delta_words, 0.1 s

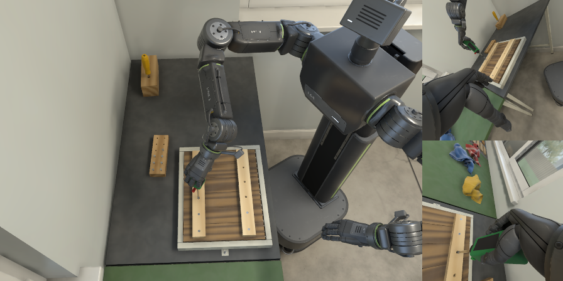R -42 986 486, -14 99 7, -55 -2 -83, 36, tips 6 2 104, 19 50 107, 2 53 109, -13 54 104, -29 46 93. L 371 976 307, 0 100 0, 88 1 -47, 81, tips 13 10 103, 18 -89 104, 3 -90 105, -11 -90 102, -24 -88 86. Base. Camera 1993, 0 84 54, 100 0 0

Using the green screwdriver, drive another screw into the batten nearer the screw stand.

R down 8 away 1 tipaway 0 close 15t492520496i498491498m501493498r502491497l506497499 L left 1 tipaway 0 B500500500
